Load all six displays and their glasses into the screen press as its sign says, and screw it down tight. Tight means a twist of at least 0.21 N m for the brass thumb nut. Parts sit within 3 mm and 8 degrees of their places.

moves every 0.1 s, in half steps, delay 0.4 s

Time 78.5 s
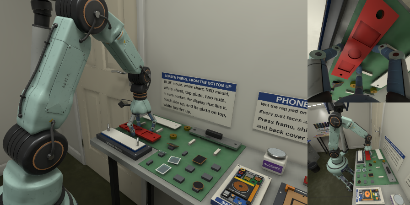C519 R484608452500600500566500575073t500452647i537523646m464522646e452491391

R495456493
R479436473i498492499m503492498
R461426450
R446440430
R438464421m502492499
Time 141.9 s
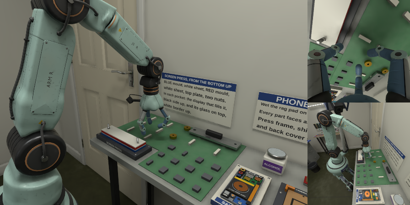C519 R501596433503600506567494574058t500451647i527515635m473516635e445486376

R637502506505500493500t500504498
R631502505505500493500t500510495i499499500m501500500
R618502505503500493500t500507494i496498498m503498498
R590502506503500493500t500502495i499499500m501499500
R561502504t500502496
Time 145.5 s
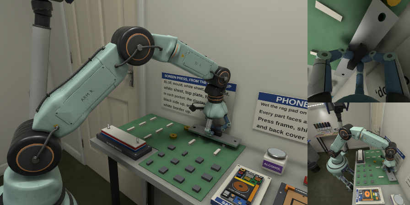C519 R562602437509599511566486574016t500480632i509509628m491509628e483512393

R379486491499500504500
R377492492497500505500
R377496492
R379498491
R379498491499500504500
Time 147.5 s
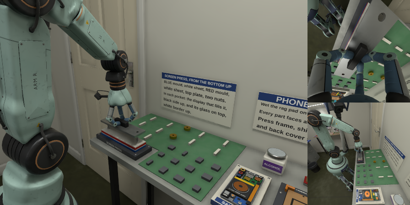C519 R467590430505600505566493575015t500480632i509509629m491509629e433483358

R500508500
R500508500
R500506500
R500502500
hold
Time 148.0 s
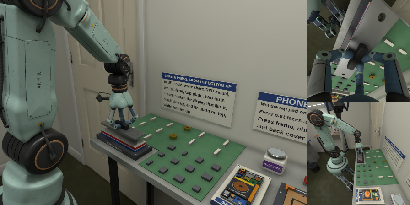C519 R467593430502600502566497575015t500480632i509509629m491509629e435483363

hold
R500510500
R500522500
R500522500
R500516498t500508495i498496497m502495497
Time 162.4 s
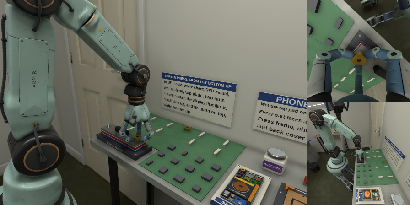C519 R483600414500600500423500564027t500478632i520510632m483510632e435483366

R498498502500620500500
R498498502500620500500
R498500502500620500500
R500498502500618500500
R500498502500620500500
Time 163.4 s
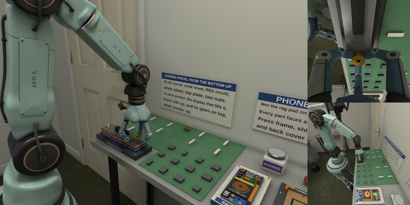C519 R483600414500600499598500521026t500479632i518510632m481509632e435483366

R500498502502618500500
R500498502502618500500
R500498502500620500500t500503498i496497497m505495496
R500498502500620500500t500501499i498499499m502498499
R500498502500610500500t500499500i501501500m499501500
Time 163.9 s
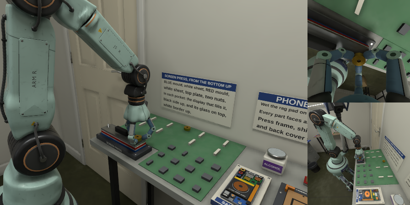C519 R483600414500600500569500428026t500479632i518510632m482510632e435483366

R500498502500570500500t500497500i502502500m497501500
R500500502500526500500t500497500m497501500
hold
R498500500
R498500500500492500500
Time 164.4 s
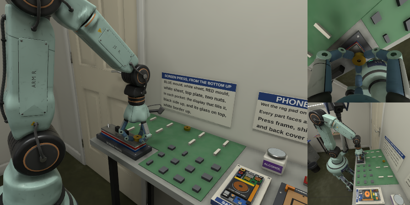C519 R483600414500600500467500406027t500479632i519511633m482510632e435483366

R500500500500450500500i500500499
R500500500500404500500
R500500500500384498500
R500500500500384498500
R500500500498380500500i500500501
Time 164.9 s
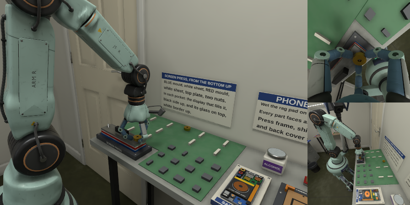C519 R483600414500600500448500414033t500476632i522512633m479512633e435483366

R500500500498380500500
R500500500500382500500
R500500500500382500500t500499500m500501500
R500500500500382500500
R500500500500382500500
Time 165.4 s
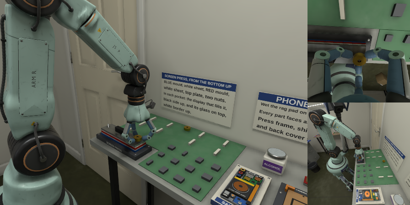C519 R483600414500600500537500407034t500476632i521512632m478512633e435483366

R500500500500380500500
R500500500500382500500
R500500500500380500500
R500500500498382500500
R500500500498382500500
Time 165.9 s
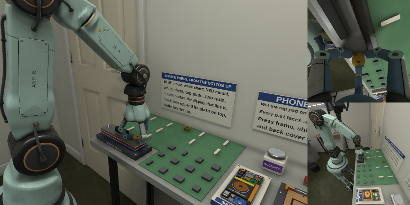C519 R483600414500600500600500504034t500475632i522513633m478513633e435483366

R500500500500380500500
R500500500500380500500
R500500500500380500500
R500500500500380500500
R500500500500380500500
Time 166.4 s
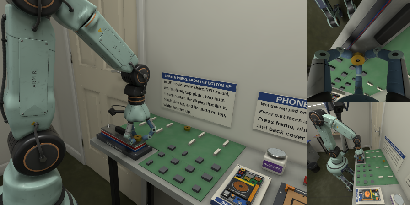C519 R483600414500600500541500591034t500475632i522513633m478513633e435483366

R500500500500380498500
R500500500500382498500
R500500500500380500500
R500500500500382500500t500505501i495497500m504497500
R500500500500380500500
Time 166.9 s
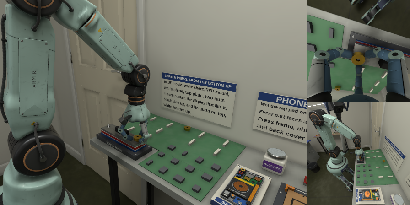C519 R483600414500600500435500576034t500475632i521512633m478513633e435483366

R500500500500400500500i498499500m504497500
R502500502500482500500t500499499i501499499m505498500
R500500502500570500500t500499499i499497499m501500500
R500500500500610500500t500502498i495496497m503498498
R502500500500620500500t500505498i491495496m505495496
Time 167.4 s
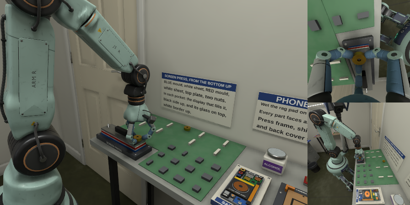C519 R483600414500600500401500485030t500477633i520512633m480512633e435483366

R500500500500618500500t500506497i490495495m507495495
R500500500500618500500
R500500500500620500500m507497496
R500500500500620500500
R498500500500620500500
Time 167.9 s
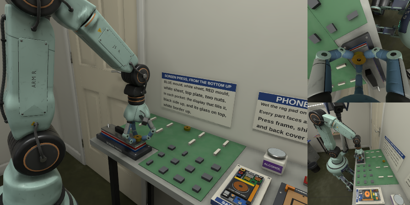C519 R483600414500600500403500524027t500478632i519510633m483510633e435483366

R498500500500622500500
R498500502502620500500
R498500502502620500500
R498500502500618502500
R498500502500620502500
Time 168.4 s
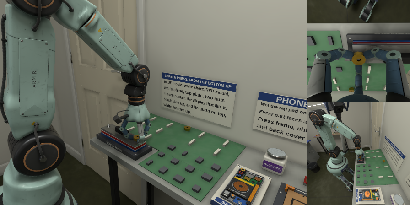C519 R483600414500600500468500595026t500478632i518510633m483510632e435483366

R498498502500620500500
R498498502500618500500
R499500504500620500500
R499500504500620500500
R499498504500620498500
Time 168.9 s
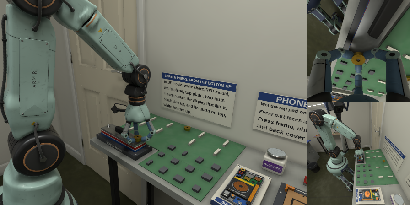C519 R483600414499600500579501561026t500478632i518510633m482509633e435483366

R499498504500620498500
R501498504502620500500
R501498504502618500500
R501498504500620500500
R501498504500620500500t500503498i495496496m506498496
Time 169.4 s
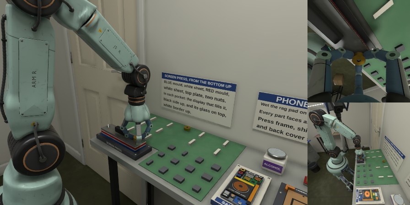C519 R483600414500600500590500456026t500479632i517511633m482510633e435483366

R501498504500620500500t500501500i498498499m502499499
R502498502500604500500t500499500i500501500m499500500
R502500502500520500500t500496500i502501500m497501500
R500500502500432500500i502502500m497501500
R500500502500390500500
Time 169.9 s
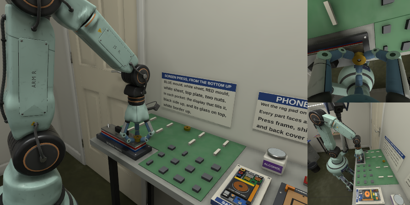C519 R483600414500600500510500401026t500479632i518511633m482511633e435483366

R500500500500382500500
R500500500500382500500i501500499m499500500
R500500500500380500500
R500500500500380500500
R500500500500380500500
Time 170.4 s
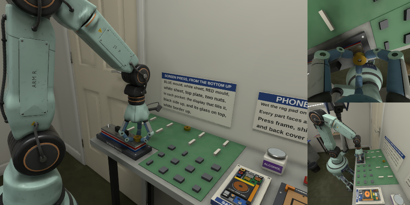C519 R483600414500600500504500400033t500476632i521513634m479513633e435483366

R500500500500382500500
R500500500500382500500
R500500500500382500500
R500500500500380500500i500499500
R500500500500380500500
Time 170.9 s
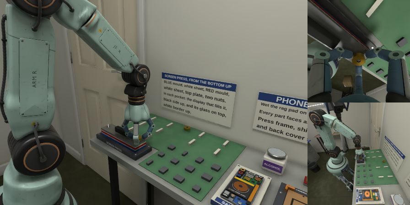C519 R483600414500600500586500450034t500476632i522513633m478513633e435483366

R500500500500382500500
R500500500500382500500
R500500500500380500500
R500500500500382498500
R500500500500382498500
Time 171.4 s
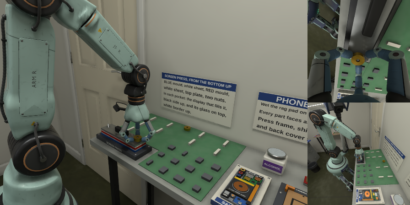C519 R483600414500600500576500565035t500475632i522513633m478513633e435483366

R500500500500382500500
R500500500498382500500
R500500500498380500500
R500500500500380500500
R500500500500382500500
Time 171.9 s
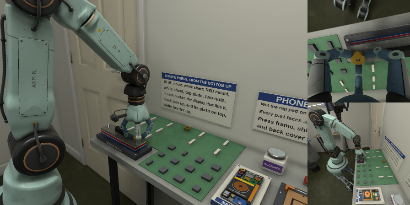C519 R483600414500600500485500599035t500475632i522512633m478513633e434483366

R500500500500382500500t500505501i495497500m505497500
R500500500500380500500
R500500500500388500500t500504500i500500499m505497499
R500500500500430500500t500498499i501500499m505497499
R500500500500474500500t500500498i497497498m503499498
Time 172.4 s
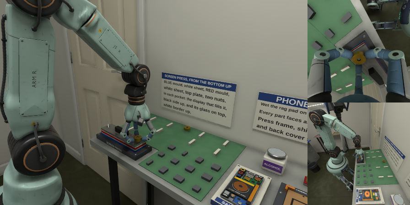C519 R483600414500600500402500519035t500475632i522512633m478513633e435483366

Rt500502498i493495497m505498497
Rt500505498i490494496m508497495
R502500500502508500500t500505498i491494495
R502500502502550500500t500506498i489494494m511496494
R500500500500594500500t500506497i488493493m512495493
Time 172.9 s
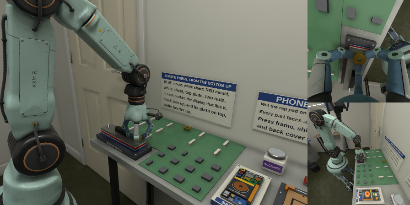C519 R483600414499600500416499446029t500478632i521512633m482509633e435483366

R500500500500616500500t500507496i486492492m513494492
R500500500500620500500t500508495i485492490m514493490
R500500500500620500500t500509495
R498500500500620502500
R498498500500618502500i485492490
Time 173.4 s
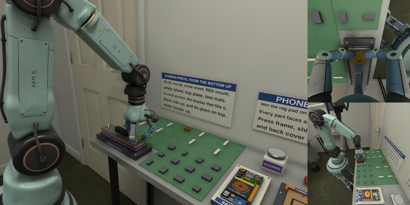C519 R483600414500600500402500480025t500480632i519511633m483509633e435483366

R498498500500620502500
R498498500500618500500
R498498502500620500500
R496498503500620500500
R496498503502618500500
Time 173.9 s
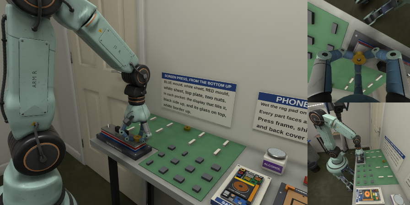C519 R483600414500600500439500579024t500480632i519510632m483507632e435483366

R496498503502618500500
R499498504500620500500
R499498504500620500500
R499498504500620500500
R499498504500620500500t500509494i487492491m516496490
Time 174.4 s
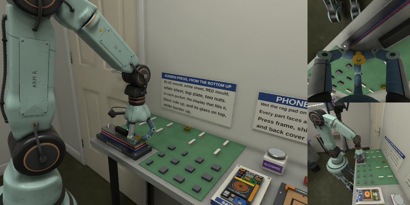C519 R483600414500600500534500594024t500479632i518510632m482507632e435483366

R499498506500620500500
R499498506500618498500
R501496506500618498500
R501496506502620500500
R501496506502620500500
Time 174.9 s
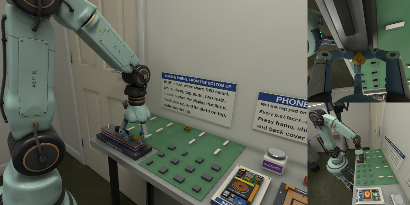C519 R483600413499600500600501498024t500480632i517511632m482507632e435483366

R503496504500618500500
R503496504500618500500t500506496i489493493m512496493
R503496504500618500500t500502499i496498498m504498498
R503496504502602500500t500499500i500501500m499500500
R503496504500522500500t500497500i502502500m497501500
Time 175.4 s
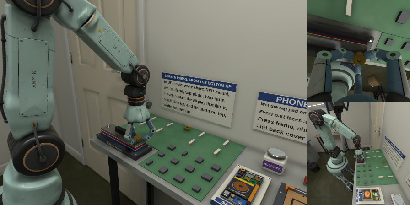C519 R483600414500600500542500409024t500480631i518511632m483508632e435483366

R502498502500432498500t500496500i502501500m497501500
R500500500500390500500
R500500500500380500500i501500499m500501499
R502500500500380500500i500500499m499501499
R500500500500382500500m499502500
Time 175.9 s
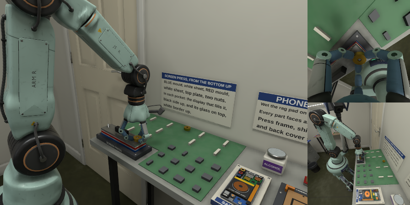C519 R483600414500600500464500407029t500479632i520513633m480509633e435483366

R500500500500382500500m500502500
R500500500500382500500
R500500500500380500500
R500500500500380500500
R500500500500380500500
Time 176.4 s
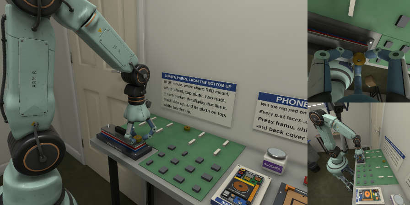C519 R483600414500600500565500424034t500476632i521513632m477511633e435483366

R500500500500382500500
R500500500500382500500t500499501i500500501
R500500500500382500500
R500500500498382498500
R500500500500382498500
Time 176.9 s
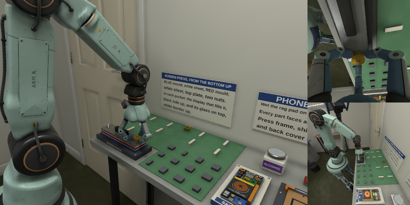C519 R483600414500600500599500515034t500476632i521513632m478512633e435483366

R500500500500380500500
R500500500498380500500
R500500500498380500500
R500500500500380500500
R500500500500380500500
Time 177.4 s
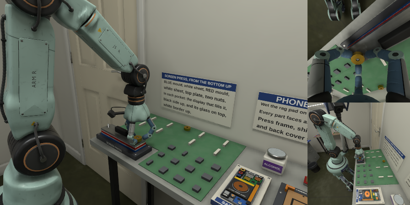C519 R483600414500600500519500598034t500475633i521513633m478512633e434483366

R500500500500382500500
R500500500500382500500
R500500500500382500500t500505500i496497500m505498500
R500500500500382500500
R500500500500396500500t500505500i500499500m505498500
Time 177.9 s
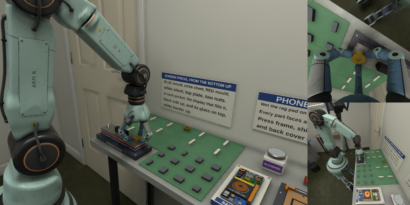C519 R483600414500600500419500559035t500475633i521513633m478512633e435483366

R500500500500482500500t500498500i501500499m505498500
R500500500500570500500t500501498i495496497m503499498
R500500500500612500500t500505496i489493493m508495494
R500500500500620500500t500510494i484492490m511492491
R500500500500620500500t500511494i484492490m512492491
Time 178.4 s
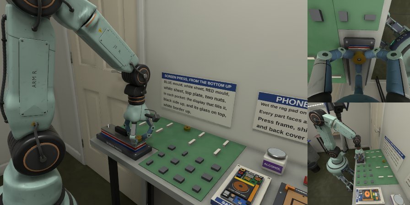C519 R483600414499600500409499458028t500479633i520512634m481510633e435483366

R500498500500618500500
R500498502500618500500
R500498502500620500500i486492491
R498498502500620500500
R498498502500620500500
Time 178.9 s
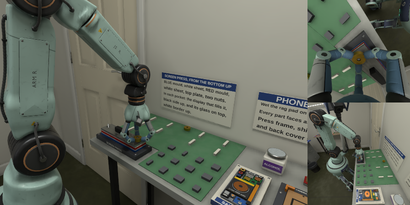C519 R483600414500600500411500546026t500478632i519510632m483509632e435483366

R498498502500620500500
R498498502502620500500
R498498502502618500500
R498498502500620500500
R498498502500620500500
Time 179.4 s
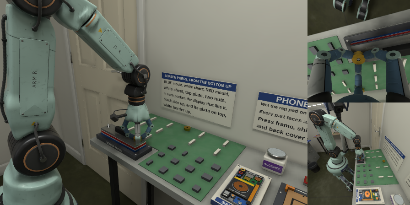C519 R483600414500600500502500600026t500478632i518510632m482508632e435483366

R499498504500618500500
R499498504502620500500
R499498504502620500500i488491492m515494490
R499498504502620500500
R499498504500620500500
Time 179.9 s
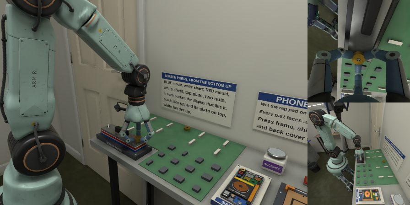C519 R483600414500600500591500542026t500478632i517511632m482508632e435483366

R501498504500618500500
R501498504500618500500
R501498504502618500500
R501498504502618500500
R501498504500620500500i486491491m513490490
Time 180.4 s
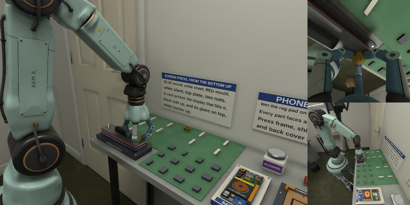C519 R483600414500600500577500436026t500479632i518511633m482510632e435483366

R500498502500614500500
R500500502500570500500i484495490m511487489
hold
Rt500508495i482498490m510485489
hold
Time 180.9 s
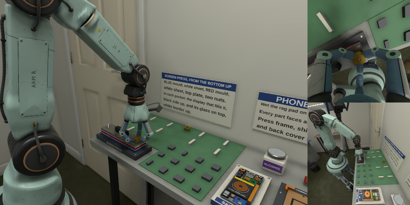C519 R483600414500600500476500403026t500480632i520508633m484513632e435483366

Rt500506496i486498493m510491492
Rt500502499i495499498m503496498
Rt500499500i501500500m499501500
Rt500497500i503501500m497502500
R500498502t500496500i503502500m496501500
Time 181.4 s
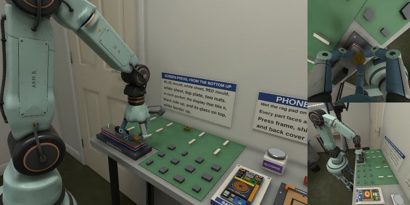C519 R483600414500600500448500415026t500480632i520507633m485514632e435483366

hold
R500500500
Ri500502500m498499500
R500500500500492500500i499503500m498498500
R500500500500452500500i498503500m498498500
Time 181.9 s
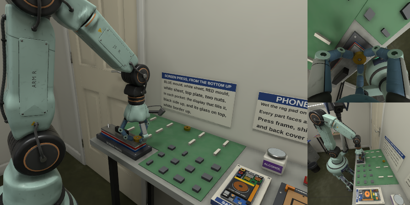C519 R483600414500600500448500415033t500477632i524508633m482515632e435483366

R500500500500408500500t500500501i498502499
R500500500500388500500m499499500
R500500500500384500500
R500500500500384500500
R500500500500386500500
R500500500500384500500
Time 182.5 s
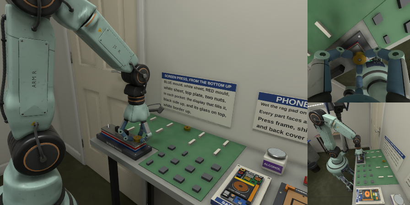C519 R483600414500600500480500402034t500475632i522512633m479513633e435483366

R500500500500382500500
R500500500500384500500t500499500
R500500500500384500500t500505500i496498500m504497500
R500500500500384500500t500505500
R500500500500400500500i496498500m500500499
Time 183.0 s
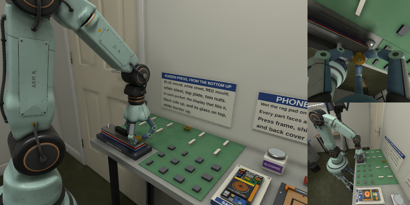C519 R483600414500600500578500437034t500476633i522512632m478513633e435483366

R500500500500474500500t500498499i496498500m499501499
R500500500500554500500t500501498i498498499m504498498
R500500500500590500500t500506496i493496495m510494495
R500500500500598500500t500510495i488494491m515492492
R500500500500600500500t500510495i487493491m514489491
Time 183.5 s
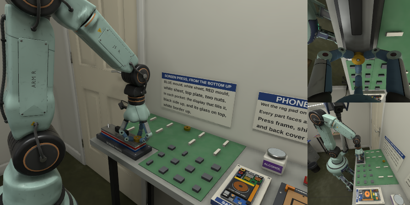C519 R483600414500600501593500536028t500479633i518511633m479511633e434483366

R500500502500600500500i487495492m511486491
R498500500500600500500t500510494i486498492m509483491
R498500498500592500500i485502493m509482491
R498500500500558500500i484503493m508481490
R498500500500522500500
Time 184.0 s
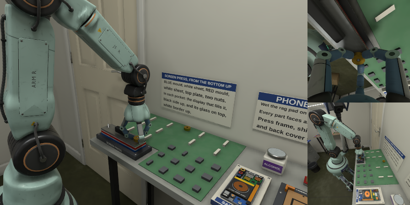C519 R483600414500600500594500465026t500479632i518506631m485517632e435483366

Rt500508495i483505493m507479490
hold
Rt500506496i488502494m508484492
Rt500502499i496501499m503495498
Rt500499500i501500500m499501500
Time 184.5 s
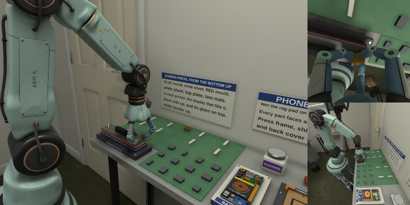C519 R484600414500600500556500417025t500481631i519503631m485518632e435483366

Rt500497500i503502500m497502500
R498500500t500495500i504503500m495502500
Rt500493500i506507500m493501500
Rt500495501i504508502m494496501
Ri501507502m496495501
